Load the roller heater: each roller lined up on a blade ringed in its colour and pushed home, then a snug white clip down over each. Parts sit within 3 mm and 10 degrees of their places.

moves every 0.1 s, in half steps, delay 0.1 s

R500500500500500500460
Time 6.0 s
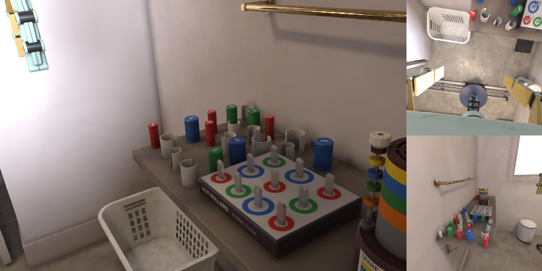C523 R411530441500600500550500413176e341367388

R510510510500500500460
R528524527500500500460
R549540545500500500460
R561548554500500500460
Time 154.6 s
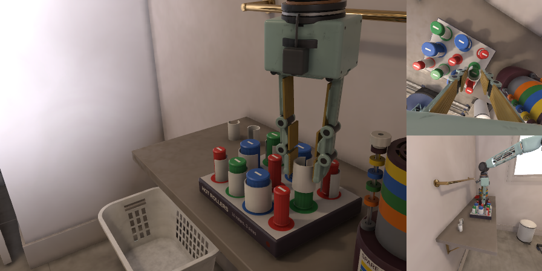C523 R540572390500600500577500436040e428459368

R498558500
R498548500
R498534498
hold
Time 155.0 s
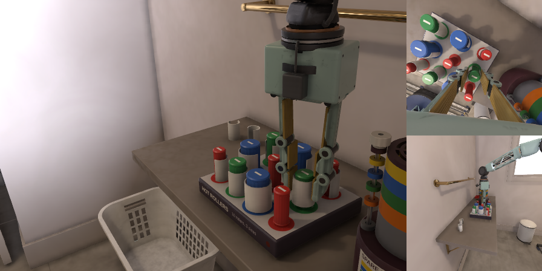C523 R540581390500600500577500436040e429463369

hold
hold
R500526500
R500534500
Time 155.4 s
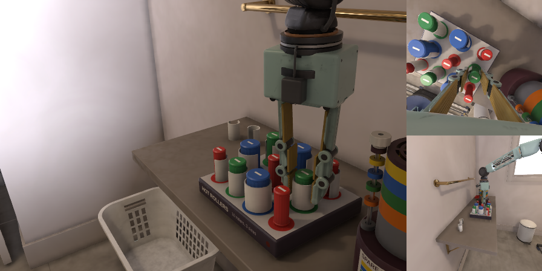C523 R540582390500600500577500436039e429463368

R500532500
hold
R498520500
hold
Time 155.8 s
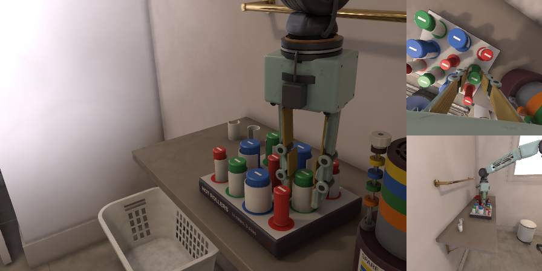C523 R540584390500600500577500436039e430464369

hold
R500512500
R500504500500500502510
R500502500
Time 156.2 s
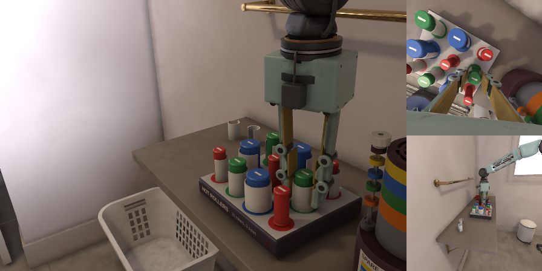C523 R540584390500600500577500436039e430464369

hold
hold
R500494500
R500470500
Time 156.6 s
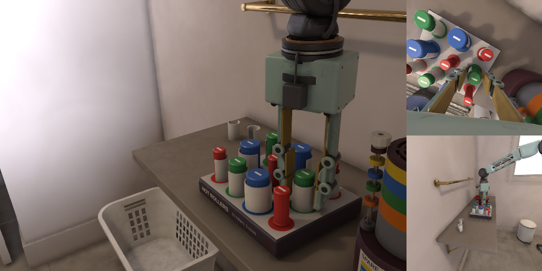C523 R540584390500600500577500436049e430465368

R500440500
R500408502502502498500
R499396506503504497500
R496394517505506497500
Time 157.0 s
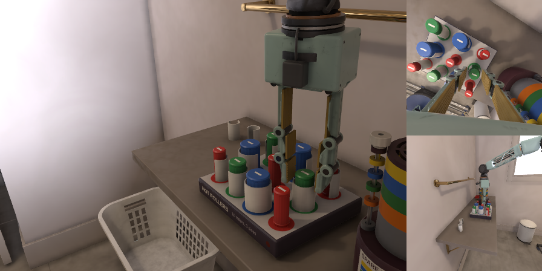C523 R541573391501600501576500435049e428458368

R494406536505508497500
R488448566505508497500
R484492594505508497496
R483524608505508497500
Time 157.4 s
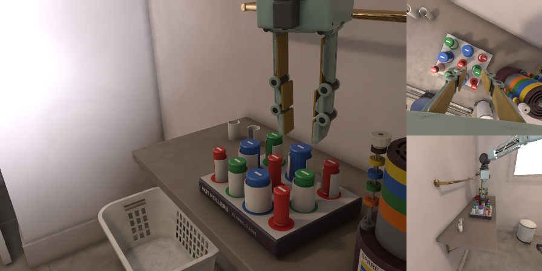C523 R540554398504600504573500431049e423445370

R483530610505508495500
R483530608507506492500
R483532608508506492500
R482530604509508494500
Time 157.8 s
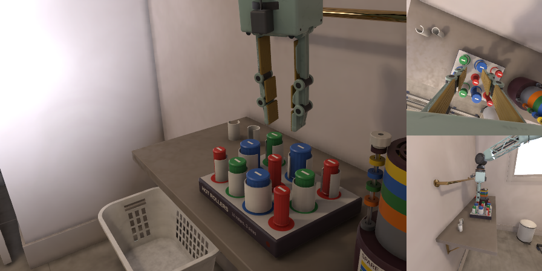C523 R536560421508599507569500427049e420447382

R482528606509508494500
R482530606507508492500
R482528606507508492500
R483530608507508492500
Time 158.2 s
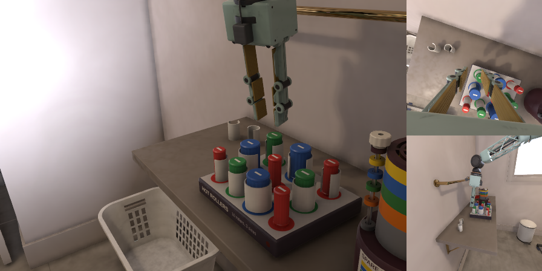C523 R533566443513599510564500423045e417449393

R484532606508506492500
R483532600508506492500
R485532589507506494500
R490530568505506495500
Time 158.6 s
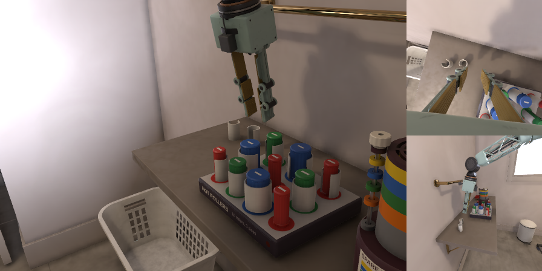C523 R530572465518598513560500420045e414454405

R494530546505504495500
R497518523
hold
hold
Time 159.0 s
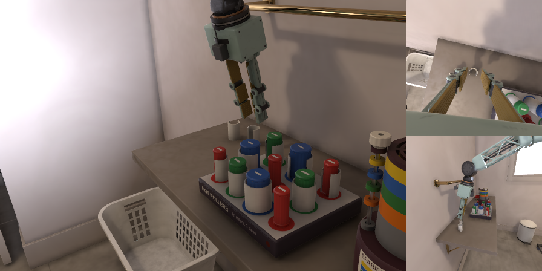C523 R529578476521597514557500418045e413458411

hold
R502536500
R500570500
R500574500
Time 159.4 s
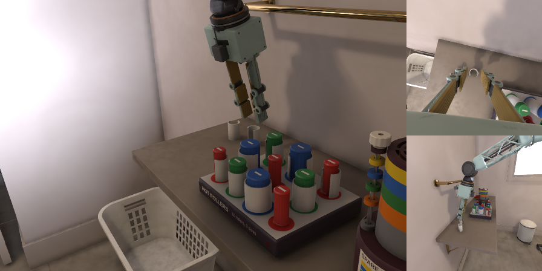C523 R529579476521597515557500418045e413459411

R500544500
R502512500
R500508500
hold
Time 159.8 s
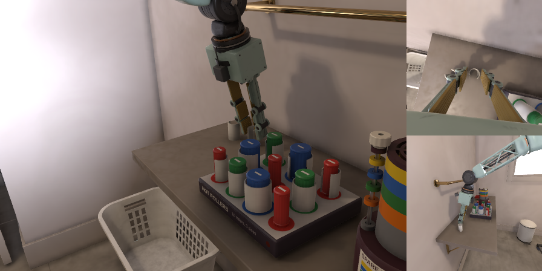C523 R529590476521597515558500418045e414465412

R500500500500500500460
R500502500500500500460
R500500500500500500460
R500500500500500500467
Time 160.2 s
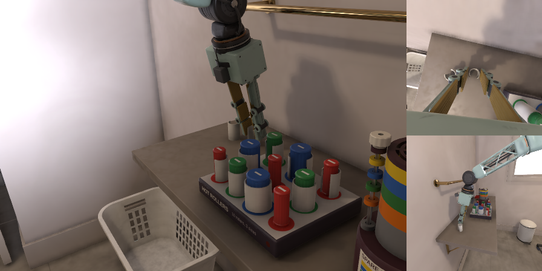C523 R529591476521597515558500418033e415465412

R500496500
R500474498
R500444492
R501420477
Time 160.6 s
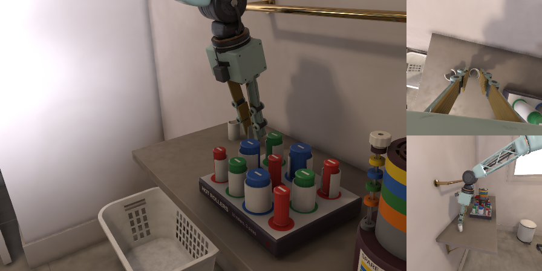C523 R529589476521596515558500418032e414464412

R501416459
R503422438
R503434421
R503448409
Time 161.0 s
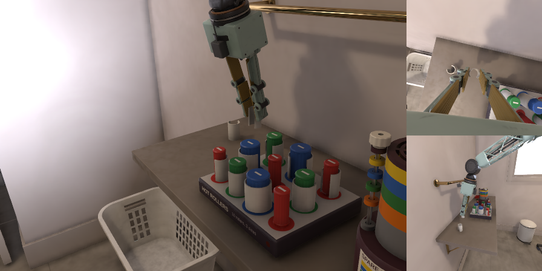C523 R529572468522596515558500418034e412449406

R504460405
R505468401
R504474399
R504480399
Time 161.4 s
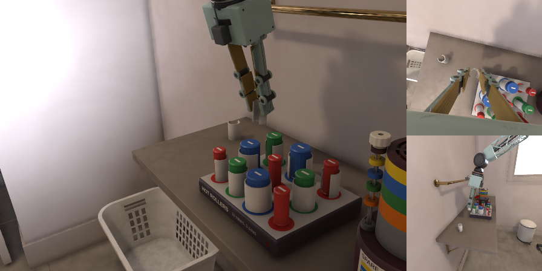C523 R530563449522596516558500418032e411435394

R506482396
R506488396
R504490397
R503494403
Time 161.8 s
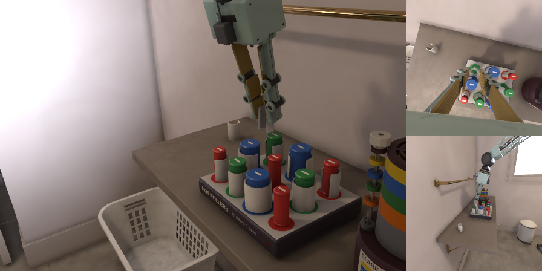C523 R530559427522596516558501418032e410426381

R504500413
R502514436
R501522459
R500516482
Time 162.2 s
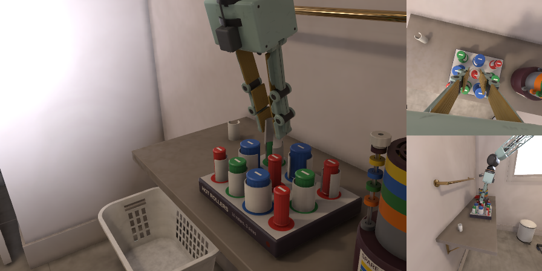C523 R530559409521596516558501418032e411422371

R501506494
hold
hold
hold
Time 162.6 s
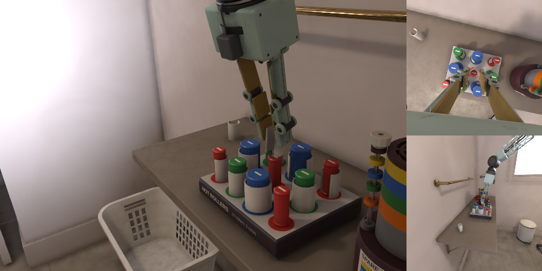C523 R530562407521597515558500418032e411423370

hold
R500506502
R502514502
R502522500
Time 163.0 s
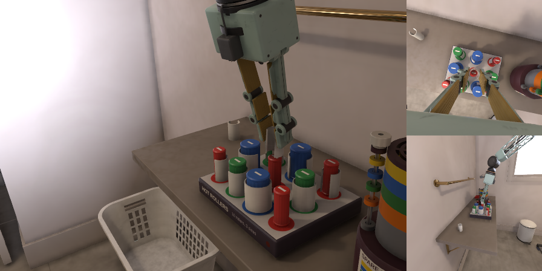C523 R530562407521597515558500418032e411423370

R500528500
R500536500
R498552498
R498566498
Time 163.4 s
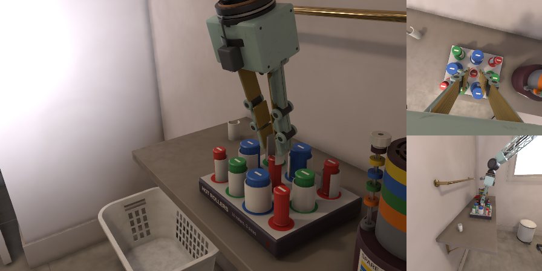C523 R530567407522596515558500418033e413426370

R498568500
R498566500
R500564500
R498550498
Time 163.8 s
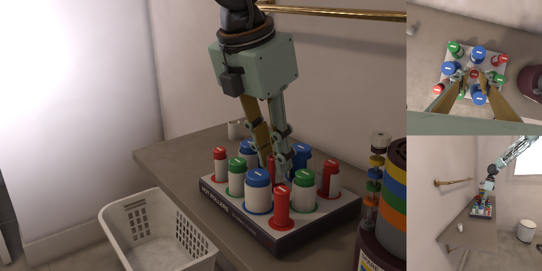C523 R530577407522596515558500418033e416431371

R498540498
R496528499
hold
hold
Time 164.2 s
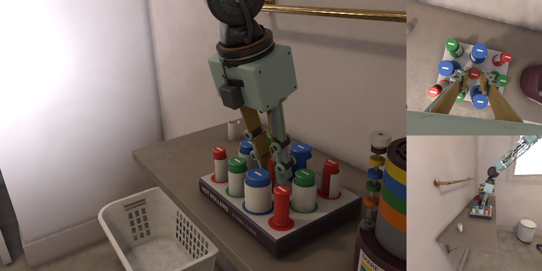C523 R530581407522596516558500418033e417433371

R498512500
R500504500498500502510
R500502500498500502509
hold
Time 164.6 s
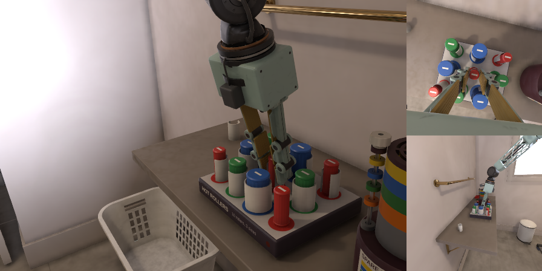C523 R530581407521597515558500418033e417433371

hold
R498494500
R500470500
R500442500
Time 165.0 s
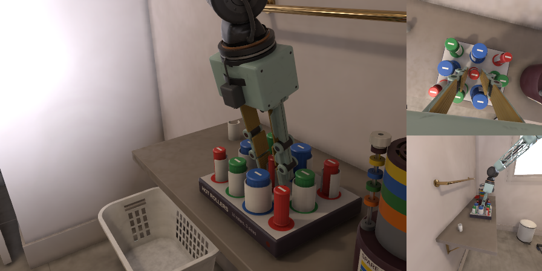C523 R530581407521597515558500418042e417434372

R498416502500494500500
R496406511500488500500
R493408532500484500500
R490422557500482502500
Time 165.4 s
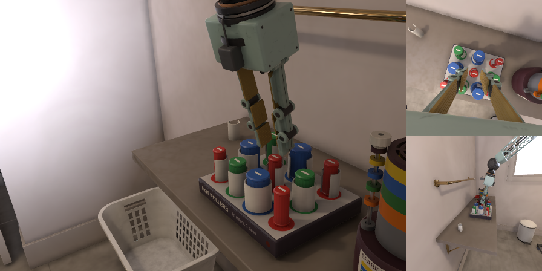C523 R530563408521596516562500421042e412425371

R487454581500482502500
R484484596500482502504
R479506603500482500500
R480520605500480500500
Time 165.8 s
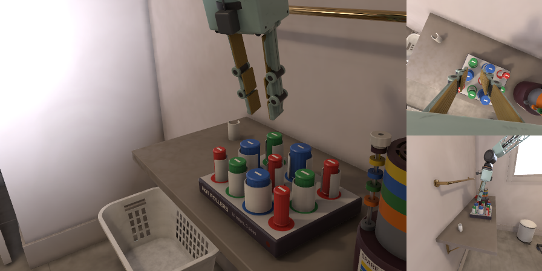C523 R527554426518597519572500430042e409423377

R479524603502480500500
R481522602502482500500
R481524602502482500500
R481524602502482500500
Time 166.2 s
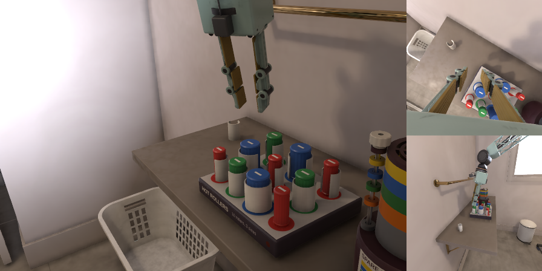C523 R524559447515597520580500441046e410430389

R481528600502482500500
R481528600504482499500
R481534598504482499500
R482538596502482500500
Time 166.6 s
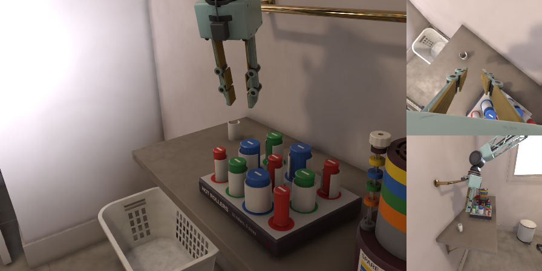C523 R520565469512597522588500452046e410440401

R484542587502482500500
R486546575503484497500
R491546551503488497500
R494538530504492499500
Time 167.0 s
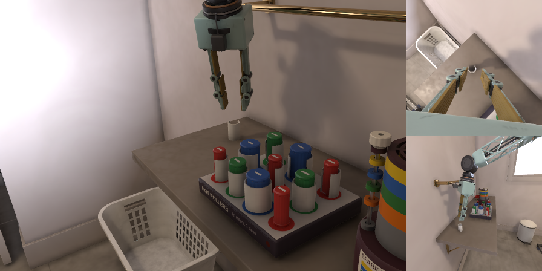C523 R517574486509597523593500463046e411454411

R500526510
R502510502504498499500
hold
R500500498
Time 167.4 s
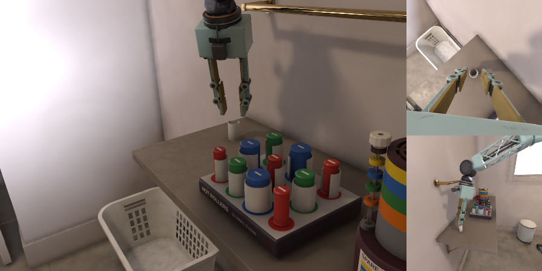C523 R517578488509597524594500466046e412459413

hold
R500504500
R500536500
R500568500
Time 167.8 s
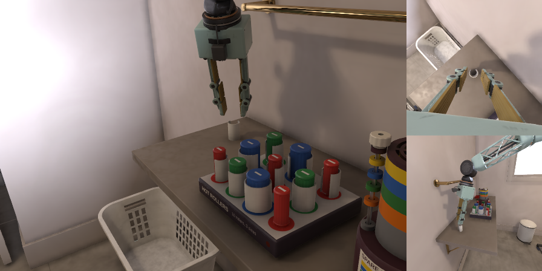C523 R517579488509596525594500466046e412459413

R500570500
R500544500
R500514500
hold
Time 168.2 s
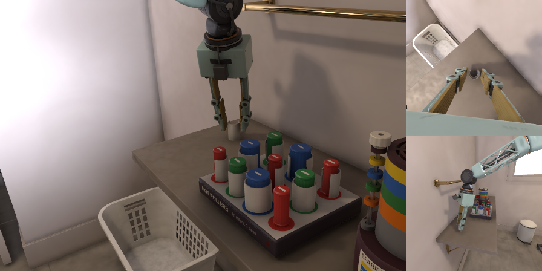C523 R517590488509596525594500466046e414466414

hold
R500498500500500500460
R500500500498500500460
R500500500498500500460
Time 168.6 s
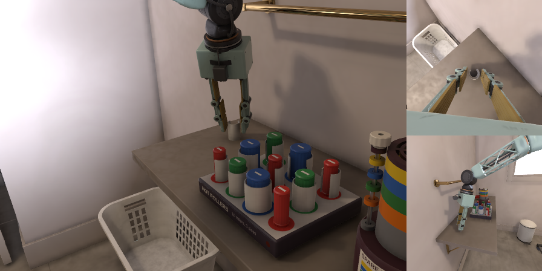C523 R517591488509596525594500466044e414466414

R500500500500500500462
hold
hold
R500496500
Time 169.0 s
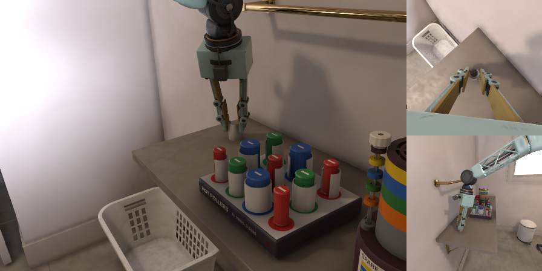C523 R517591488509597524594500466032e414466414

R501472496500498500500
R501444487
R503422467500496500500
R506420445500494500500
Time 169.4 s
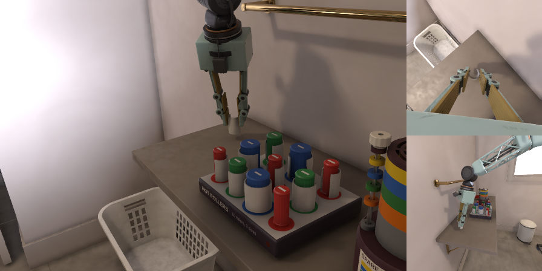C523 R517583486509596525594499467032e413462413

R510432424498492502500
R511444410499492504500
R513458401499494504500
R514464397498494502500
